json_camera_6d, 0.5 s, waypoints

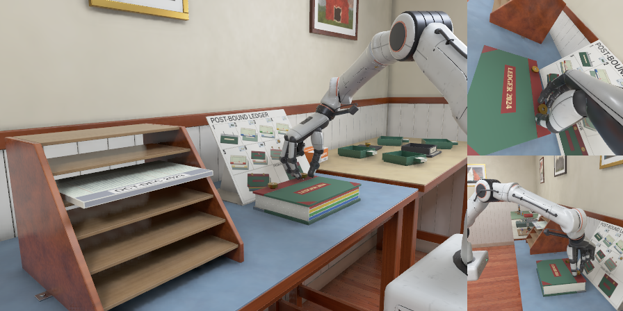R 226 53 1191, 2 98 19, -98 5 -18, 26, tips 23 41 177, 36 88 178, 5 89 177, -14 60 88, -31 58 79. Base. Camera 351, -2 -98 -18
{"arm": {"position": [0.226, 0.053, 1.191], "rotation": [0.185, 0.184, -0.965, -0.983, 0.054, -0.178], "gripper": 0.026, "thumb": [0.023, 0.041, 0.177], "index": [0.036, 0.088, 0.178], "middle": [0.005, 0.089, 0.177], "ring": [-0.014, 0.060, 0.088], "little": [-0.031, 0.058, 0.079]}, "base": [0.000, 0.000, 0.000]}

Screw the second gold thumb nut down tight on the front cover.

{"arm": {"position": [0.226, 0.053, 1.191], "rotation": [0.184, 0.184, -0.966, -0.983, 0.054, -0.177], "gripper": 0.001, "thumb": [0.018, 0.058, 0.174], "index": [0.035, 0.072, 0.176], "middle": [0.014, 0.081, 0.175], "ring": [-0.014, 0.060, 0.087], "little": [-0.030, 0.058, 0.078]}, "base": [0.000, 0.000, 0.000]}
